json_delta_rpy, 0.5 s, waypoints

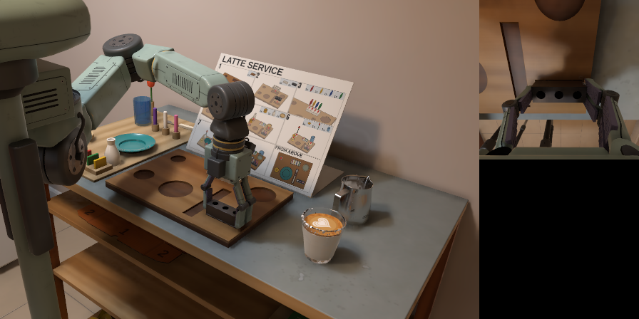R 484 -213 39, 0 0 -100, -1 -100 0, 84. Base. Camera -167 -689 546, 74 51 -43, 59 -81 6

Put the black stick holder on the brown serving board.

{"arm": {"position": {"x": -0.3, "y": 0.0, "z": -3.2}, "grip": 0.65}}
